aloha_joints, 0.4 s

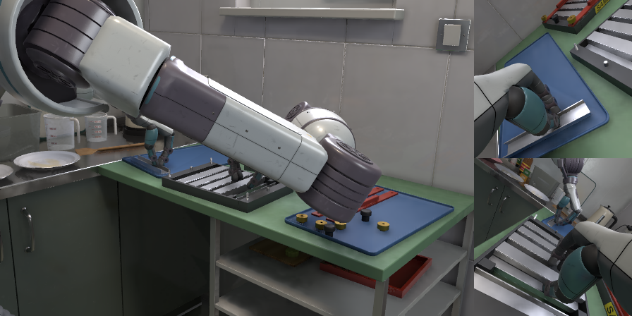R joints 80 40 -64 96 106 -61 -59, 663 -15 39, -4 27 -96, -12 95 27, 32, tips 22 32 153, 30 84 154, 5 84 154. L joints 97 74 -92 125 43 -55 60, 609 315 26, -6 1 -100, -99 10 6, 0, tips 21 -50 152, 30 -67 154, 6 -68 154. Torso joints 435. Base. Camera -315 -945 477, 69 67 -27, 71 -71 2
[1.689, 1.299, -1.608, 2.176, 0.750, -0.956, 1.044, 0.00, 0.021, -0.050, 0.152, 0.030, -0.067, 0.154, 0.006, -0.068, 0.154, 1.398, 0.695, -1.109, 1.675, 1.845, -1.057, -1.035, 0.27, 0.022, 0.032, 0.153, 0.030, 0.084, 0.154, 0.005, 0.084, 0.154, 0.435, 0.000, 0.000, 0.000]

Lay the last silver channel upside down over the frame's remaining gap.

[1.746, 1.321, -1.572, 2.211, 0.848, -1.012, 0.996, 0.00, 0.023, -0.064, 0.147, 0.029, -0.058, 0.151, 0.006, -0.063, 0.152, 1.463, 0.716, -1.097, 1.718, 1.892, -1.083, -0.936, 0.28, 0.022, 0.032, 0.153, 0.030, 0.084, 0.154, 0.005, 0.085, 0.154, 0.435, 0.000, 0.000, 0.000]
